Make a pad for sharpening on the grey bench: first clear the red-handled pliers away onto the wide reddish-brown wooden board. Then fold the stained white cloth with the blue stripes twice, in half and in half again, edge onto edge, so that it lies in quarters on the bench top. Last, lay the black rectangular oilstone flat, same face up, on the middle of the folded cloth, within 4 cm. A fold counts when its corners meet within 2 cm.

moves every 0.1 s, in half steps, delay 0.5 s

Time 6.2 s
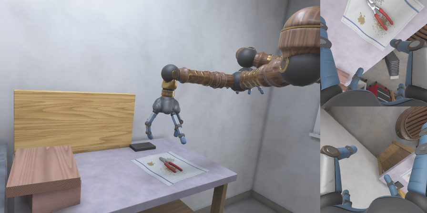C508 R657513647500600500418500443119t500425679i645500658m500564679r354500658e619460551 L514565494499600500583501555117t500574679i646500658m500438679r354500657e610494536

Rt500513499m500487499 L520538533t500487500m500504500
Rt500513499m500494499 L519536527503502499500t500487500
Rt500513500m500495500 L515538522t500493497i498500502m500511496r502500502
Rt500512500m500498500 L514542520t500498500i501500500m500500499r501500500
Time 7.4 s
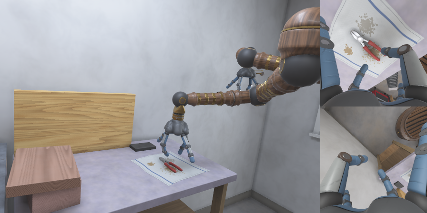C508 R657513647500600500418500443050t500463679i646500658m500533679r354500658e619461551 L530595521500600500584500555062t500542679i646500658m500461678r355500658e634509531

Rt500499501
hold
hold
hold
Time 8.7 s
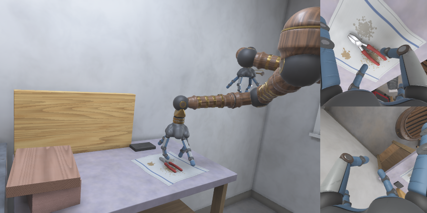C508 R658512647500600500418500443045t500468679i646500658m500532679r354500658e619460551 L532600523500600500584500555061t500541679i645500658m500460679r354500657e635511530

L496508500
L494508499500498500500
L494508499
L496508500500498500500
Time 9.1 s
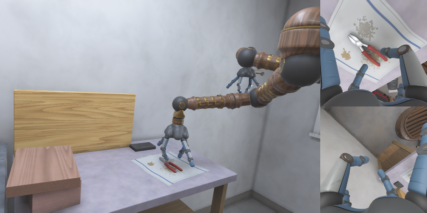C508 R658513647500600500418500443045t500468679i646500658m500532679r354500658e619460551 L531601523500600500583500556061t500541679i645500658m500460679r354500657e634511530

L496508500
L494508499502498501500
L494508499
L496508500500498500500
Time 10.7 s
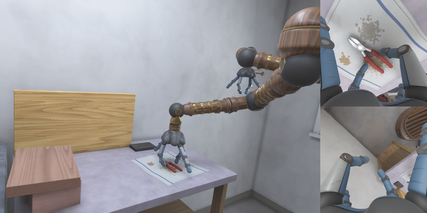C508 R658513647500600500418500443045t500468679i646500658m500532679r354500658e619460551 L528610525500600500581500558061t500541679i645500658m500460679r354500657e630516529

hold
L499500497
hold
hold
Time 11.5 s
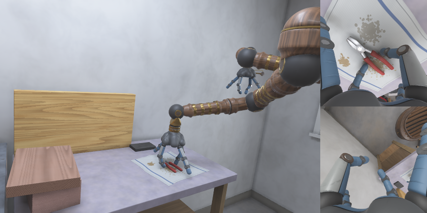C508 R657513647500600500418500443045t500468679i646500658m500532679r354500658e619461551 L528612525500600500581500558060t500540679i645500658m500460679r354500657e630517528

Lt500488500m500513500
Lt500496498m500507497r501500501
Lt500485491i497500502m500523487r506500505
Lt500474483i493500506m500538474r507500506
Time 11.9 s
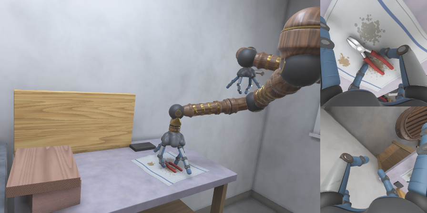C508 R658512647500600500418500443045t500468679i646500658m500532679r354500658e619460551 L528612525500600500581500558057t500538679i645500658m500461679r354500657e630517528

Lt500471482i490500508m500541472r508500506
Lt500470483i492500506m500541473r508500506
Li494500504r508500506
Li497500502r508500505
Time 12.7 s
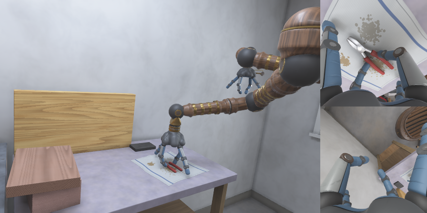C508 R657513647500600500418500443045t500468679i646500658m500532679r354500658e619460551 L528611525500600500581500558040t500530678i633500668m500470678r363500664e630517528

L416458438r508500504e405492508
L404478426e389498501
L401490424r505500502e383506490
L401494424e385510482
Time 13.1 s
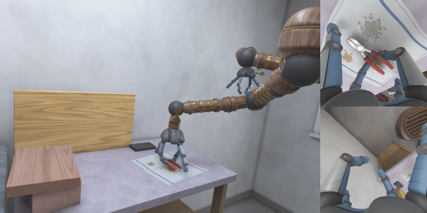C508 R658513647500600500418500443045t500468679i646500658m500532679r354500658e619460551 L526606523500600500582500558040t500530678i627500673m500470678r373500671e629515529

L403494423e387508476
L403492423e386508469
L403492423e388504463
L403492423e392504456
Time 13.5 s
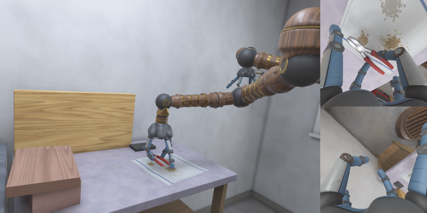C508 R657513647500600500418500443045t500468679i646500658m500532679r354500658e619460551 L507598510500600500582500558040t500530678i623500675m500470678r382500676e611514531

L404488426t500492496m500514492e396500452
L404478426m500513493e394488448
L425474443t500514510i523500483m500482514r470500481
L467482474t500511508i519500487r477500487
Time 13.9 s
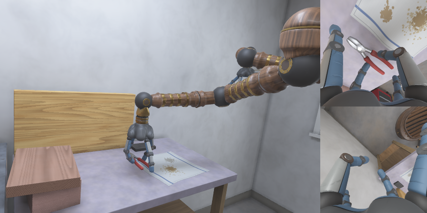C508 R657512647500600500418500443045t500468679i646500658m500532679r354500658e619460551 L484597494501600500582499558019t500520674i623500675m500481674r384500677e585515526

Li517500488
Li505500496r490500492
Li506500495
hold
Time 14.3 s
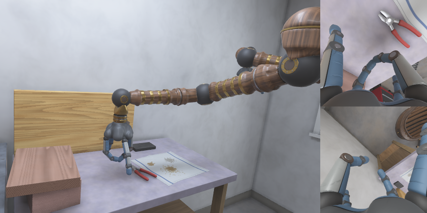C508 R657512647500600500418500443045t500468679i646500658m500532679r354500658e619460551 L462594478501600500581499558000t500511670i623500675m500497665r384500677e561514516

Lt500501501
L504498500t500505501m500496501r499500499
L517498507500498500500t500510501m500490501
L528500516500496500500t500515500m500485500
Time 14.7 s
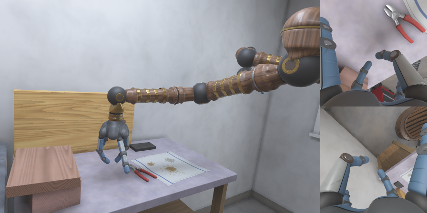C508 R657512647500600500418500443045t500468679i646500658m500532679r354500658e619460551 L460593476500600500581500558022t500521678i641500662m500479678r360500663e556513514

L536502521500494500500t500517500m500482500
L545504526500492500500t500513500m500486500r498500498
L552506530500490500500e548502525
L557506533500488500500e553500528
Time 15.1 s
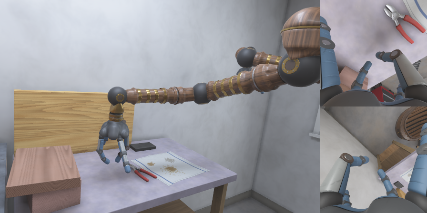C508 R657512646500600500418500443045t500468679i646500658m500532679r354500658e619460551 L460593477500600500581500558027t500524679i644500659m500477679r355500658e557513514

L559506534500488500500e554500527
L557508533500490500500
L548508530500490500500
L542512524499490497500
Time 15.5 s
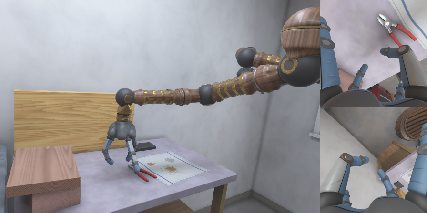C508 R657512647500600500418500443045t500468679i646500658m500532679r354500658e619460551 L467594481500600500579500562060t500541679i644500659m500460679r356500659e564514518

L536514521499494497500
L529514517
L525520512
L520524509500498500500
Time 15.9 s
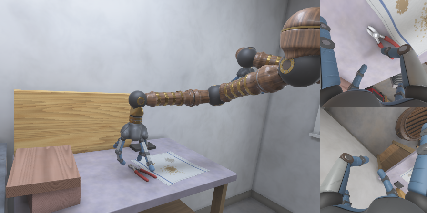C508 R657512647500600500418500443045t500468679i646500658m500532679r354500658e619460551 L481596489499600500572501569067t500543679i644500659m500457679r356500659e577514524

L514520508
L509514505e502498501
L506508501e502498501
hold
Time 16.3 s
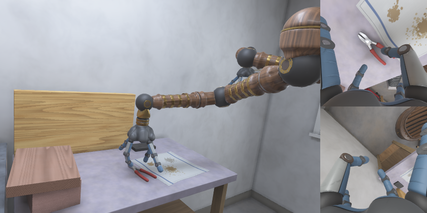C508 R657512647500600500418500443045t500468679i646500658m500532679r354500658e619460551 L488599493500600500570500572067t500543679i644500659m500457679r356500659e586515526

hold
hold
hold
L503498499
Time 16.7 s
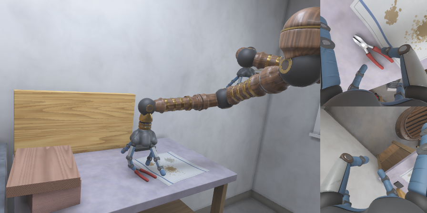C508 R657512647500600500418500443045t500468679i646500658m500532679r354500658e619460551 L491604495500600500569500572067t500543679i644500659m500457679r356500659e589517526

hold
L503498499
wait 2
L505512499500498500500
L507526500500496500500
L505530499
L503524499
L503514499
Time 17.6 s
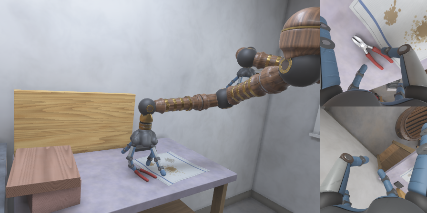C508 R657512647500600500418500443045t500468679i646500658m500532679r354500658e619460551 L491604495500600500569500572067t500543679i644500659m500457679r356500659e589517527

L503506499
hold
hold
Lt500496500m500503500r498500498
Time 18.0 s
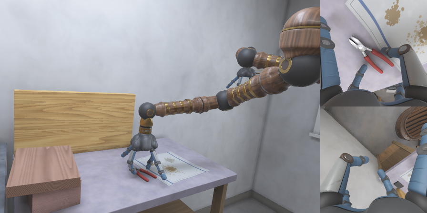C508 R657512647500600500418500443045t500468679i646500658m500532679r354500658e619460551 L492609495500600499568500574067t500543679i644500659m500457679r356500659e590519526

Lt500491500m500509500
Lt500487500m500512500
Lt500487500m500512500
Lt500487500m500509500
L501498498t500488494i499500500m500518492r499500499
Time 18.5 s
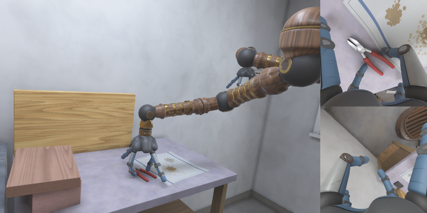C508 R657512647500600500418500443045t500468679i646500658m500532679r354500658e619460551 L492612495500600500568500574067t500543679i644500659m500457679r356500659e590521525

Lt500475486i496500503m500535480r502500502
Lt500466478i493500506m500548468r506500505
Lt500467480i493500505r508500506
Li494500504r509500506
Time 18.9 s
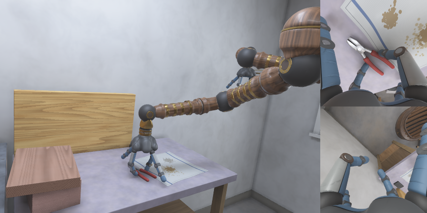C508 R657512647500600500418500443045t500468679i646500658m500532679r354500658e619460551 L492611496500600500568500574046t500532680i644500659m500466680r357500660e590521525

Li495500504m500546470r506500505
Li492500505r502500501
hold
Lr501500501
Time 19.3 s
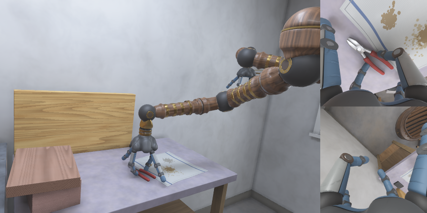C508 R657512647500600500418500443045t500468679i646500658m500532679r354500658e619460551 L492611496500600500568500574040t500528679i637500665m500468679r360500663e590521525

Li495500503r505500503
hold
Li496500502r502500501
Lr502500501
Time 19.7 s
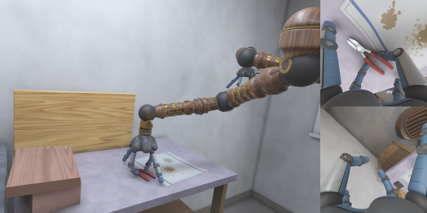C508 R657512647500600500418500443045t500468679i646500658m500532679r354500658e619460551 L492611495500600500568500574040t500528679i632500669m500468679r371500671e590521525

hold
L501496498i498500501r503500501
L499480497
L499462497i497500501r503500501
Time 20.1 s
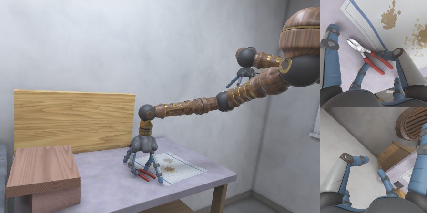C508 R657512647500600500418500443045t500468679i646500658m500532679r354500658e619460551 L492611495500600500568500574040t500528679i624500674m500468679r374500673e590521525

L499458497r505500502
L500462496e492480507
L500474496i497500501r505500502
L501488498
L501496498
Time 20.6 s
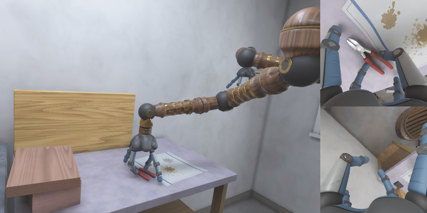C508 R657512647500600500418500443045t500468679i646500658m500532679r354500658e619460551 L491609495500600500568500574040t500528679i620500676m500468679r378500674e590520525

hold
hold
L497472494
L486448488
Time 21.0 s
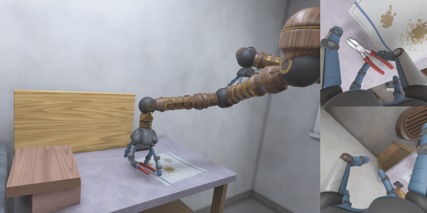C508 R657512647500600500418500443045t500468679i646500658m500532679r354500658e619461551 L491602495500600500568500573040t500528679i617500676m500468679r383500676e589516527

L461440471
L437446450e420476482
L417462436e401480468
L408478431e396490456
L407480430e396490449
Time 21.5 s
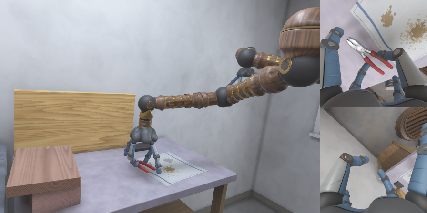C508 R657512647500600500418500443045t500468679i646500658m500532679r354500658e619461551 L490599494500600500568500574040t500528679i616500677m500468679r384500677e589515527

L408472431e400486445
L412460433e406478443
L415450435e411472442
L419442437e415466439
